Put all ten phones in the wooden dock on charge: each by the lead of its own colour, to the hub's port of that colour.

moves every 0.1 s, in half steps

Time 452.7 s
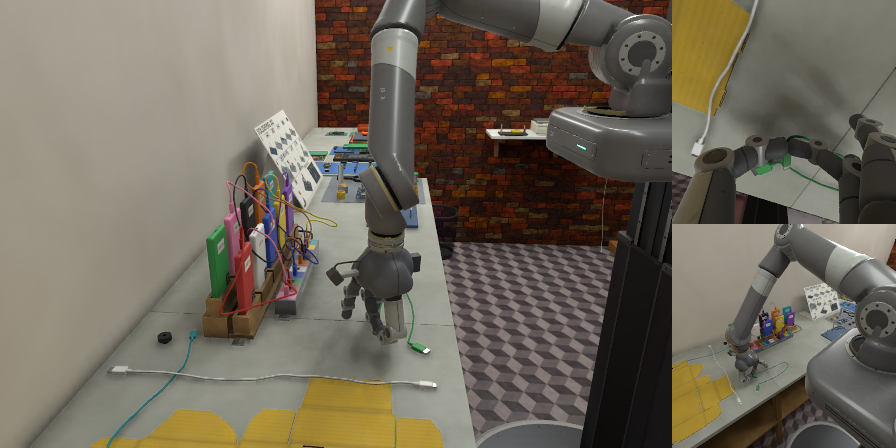C520 R516624450497600507468493594000t500493658i530594677m500513660r470598675e535477503

Rr500498501
Ri500509496r500511494
Ri500513493r500513492
Ri500513493r500513492
Ri500513492r500513492
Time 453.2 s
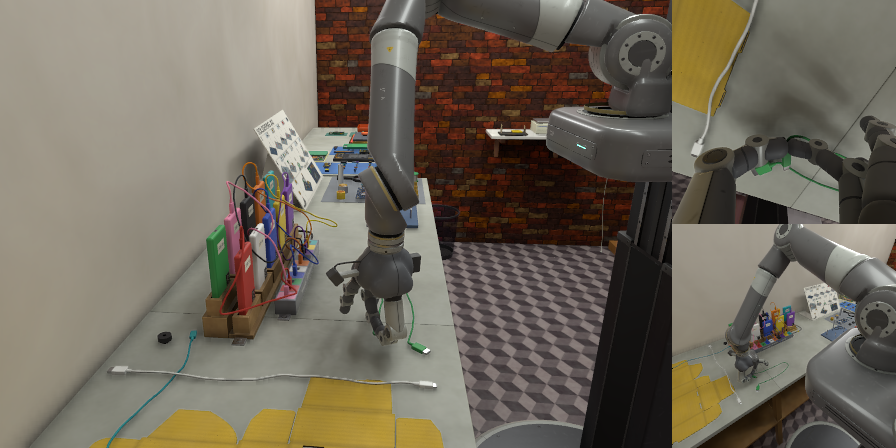C520 R516625450498600507468493594000t500493658i530606670m500513660r470610668e535477503

Ri500513492r500512491
Ri500513491r500512491
Ri500511492r500505495
Ri500509492r500505496
hold
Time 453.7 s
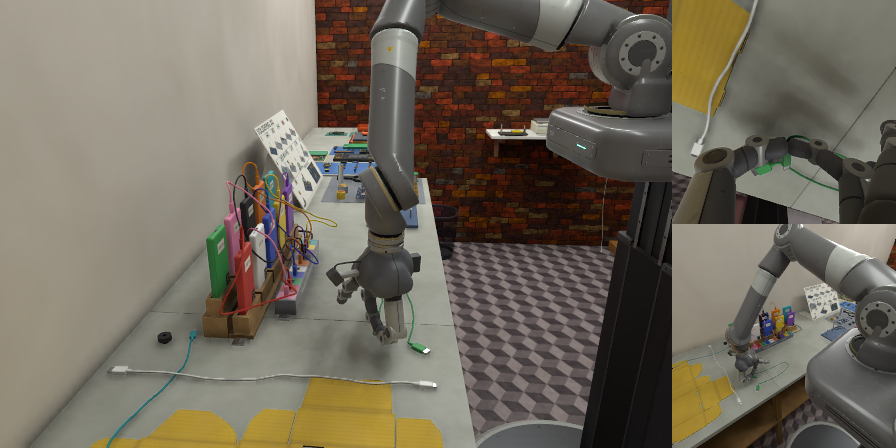C520 R516625450498600507468493594000t500493658i530623658m500513660r470620662e535477503

hold
R500492500500502500500
R501478502499502503500
R498456505497506508500
R494436507494510516500
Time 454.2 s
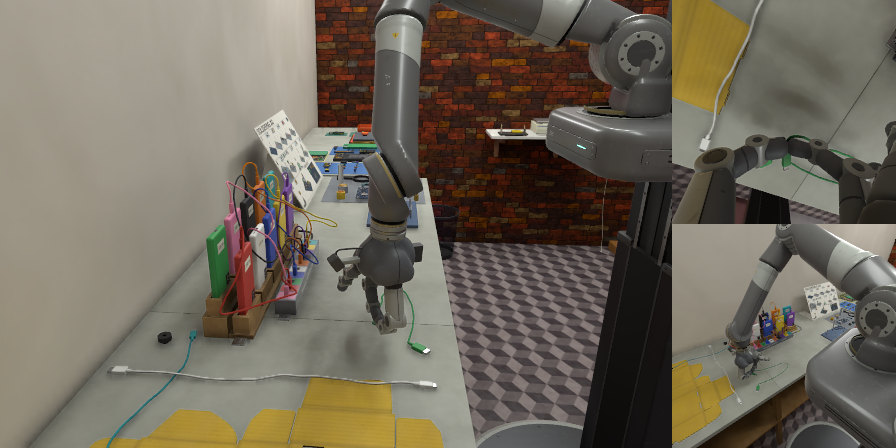C520 R515618451493600505472493596000t500493658i530625656m500513660r470622660e537472504

R491414510493516525500e547408508
R490398513491520530500e561396506
R485394515490522537500e567398504
R476396519491526541500e564414507
R465402520495528544500e553442512
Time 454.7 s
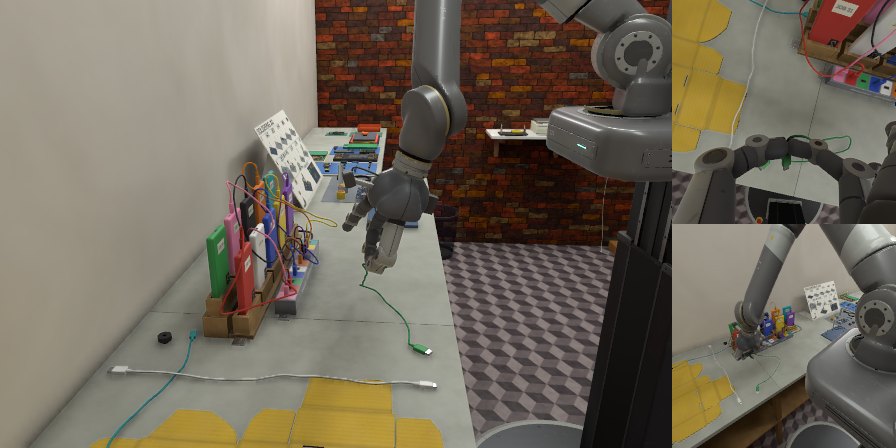C520 R510590455461592502495495600000t500493658i530625656m500513660r470622660e553446506

R450408521497528549500e539460505
R438418522499530553500e519478488
R426428521503530553500e494498472
R415442521507530556500e470522456
R407454523511530556500e452540444
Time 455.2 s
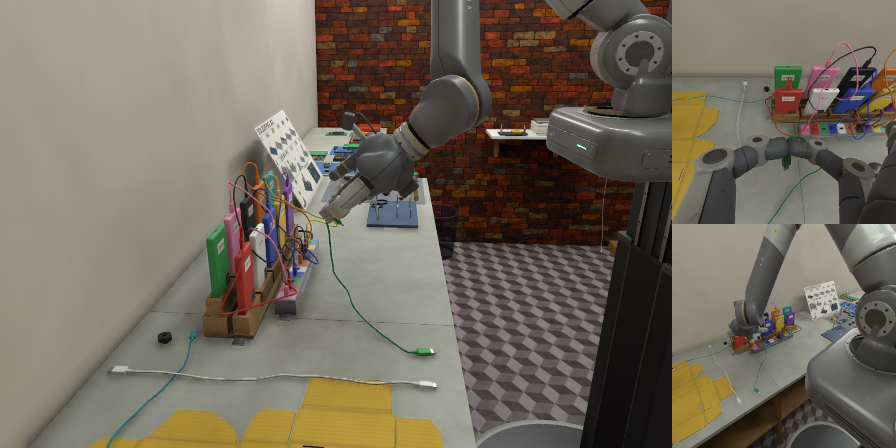C520 R490569462425563519524498597000t500493658i530625656m500513660r470622660e557441502

R403466522512530554500e440560437
R397472523517530554500e433574431
R393480524520530552500e432590423
R388486524524530551500e437602420
R390492523525528548500e444612422
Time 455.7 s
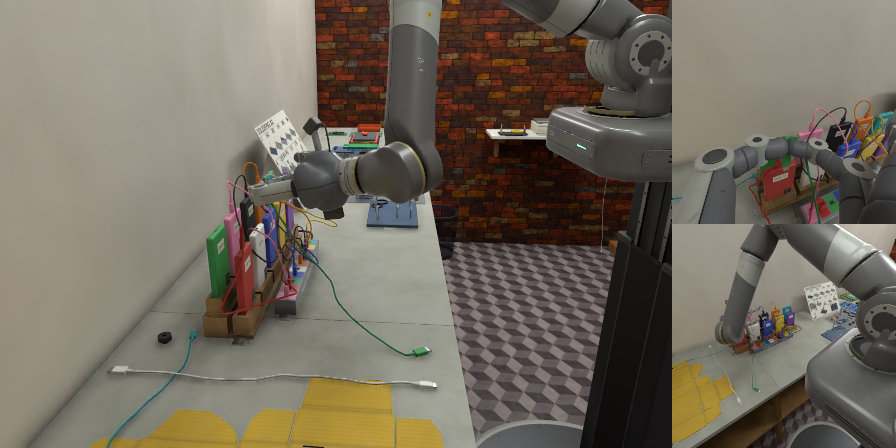C520 R460561469415518549550501587000t500493658i530625656m500513660r470622660e541461484

R398498522525526544500e453618431
R415510519521522534500e463614444
R433524516517516525500e473606457
R456534510512510517500e482588473
R476540506
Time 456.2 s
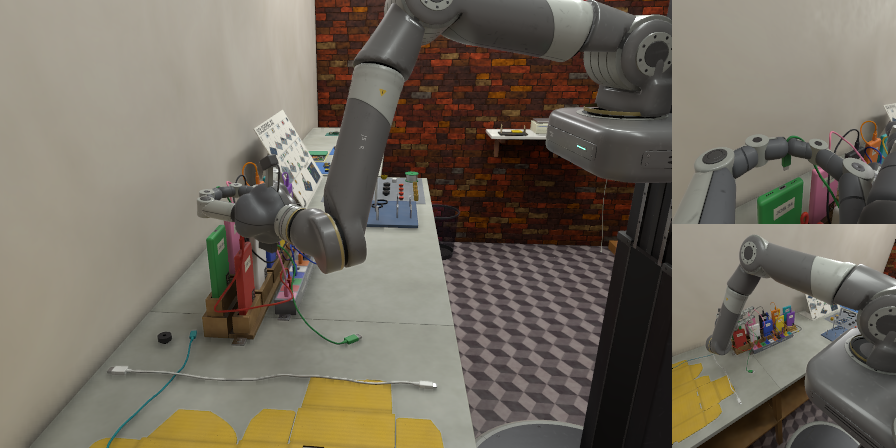C520 R442565473422490562562503578000t500493658i530625656m500513660r470622660e532488471

R488534503
R494522502503500501500
R498512501
hold
hold
hold
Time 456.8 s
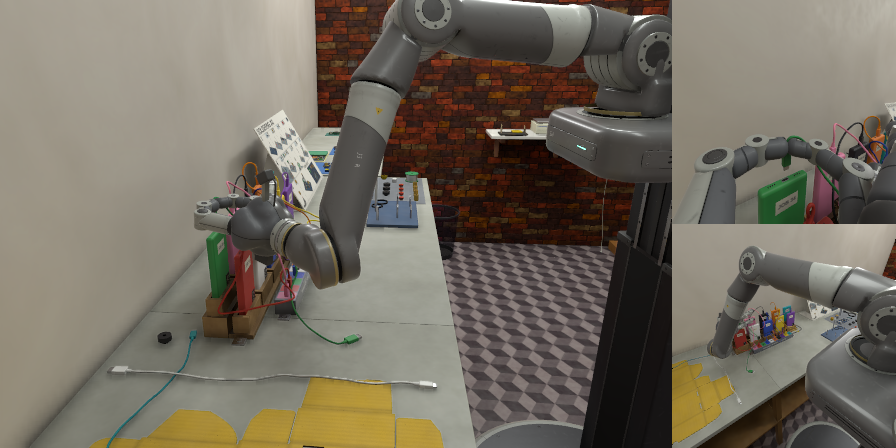C520 R441569474422488562562502578000t500493658i530625656m500513660r470622660e531495470

hold
R500504500
R502508499
R502510499500498500500
R500510500
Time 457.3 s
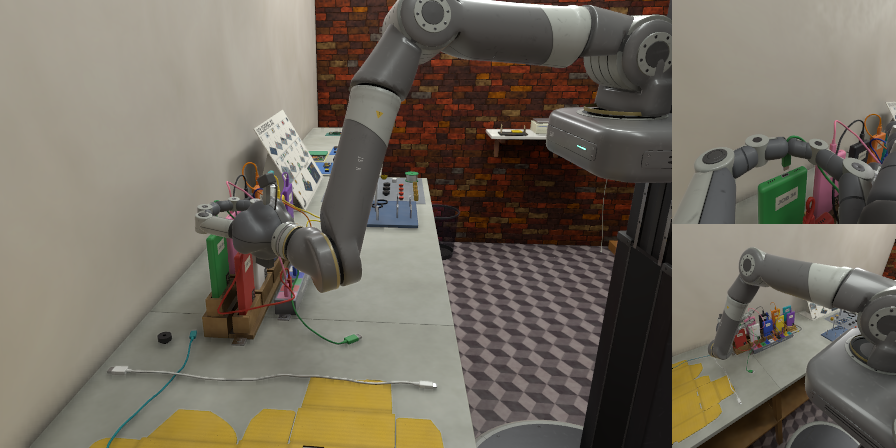C520 R441571473422488561562502579000t500493658i530625656m500513660r470622660e531496470

R501510502
R503510501
R500508500
R496508502
R496508502
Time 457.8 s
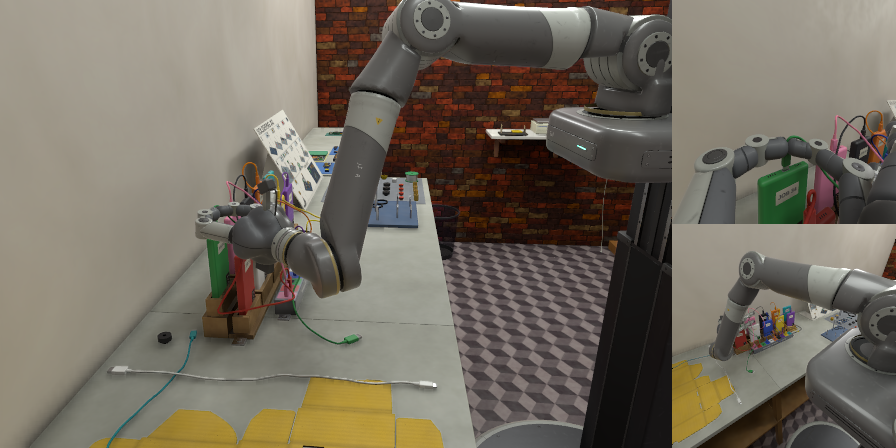C520 R440573474422488561562502579000t500493658i530625656m500513660r470622660e531498469

R498508501
R500510500
R502514499500500500500
R502516499
R501518502
